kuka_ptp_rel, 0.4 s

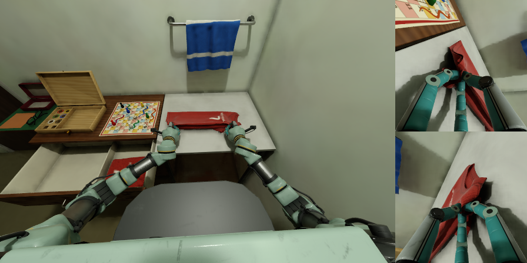R joints 15 26 -29 101 -2 -51 -119, 621 -231 224, 94 0 -35, -35 0 -94, 3, tips 0 -4 146, 10 8 146, -9 8 145. L joints 31 23 -59 96 -7 -71 -88, 631 117 223, 94 1 -34, 34 0 94, 4, tips 0 6 147, 9 -6 146, -10 -7 147. Torso joints 356. Base. Head -3 50. Camera 102 -5 804, 64 -3 -77, -5 -100 0

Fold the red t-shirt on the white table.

R: PTP_REL {A1 2.19, A2 0.53, A3 -0.41, A4 0.83, A5 3.30, A6 -3.04, A7 -0.67}
R: GRIP(44.8)
L: PTP_REL {A1 1.71, A2 0.14, A3 0.73, A4 1.38, A5 4.47, A6 -1.81, A7 -2.30}
L: GRIP(47.9)
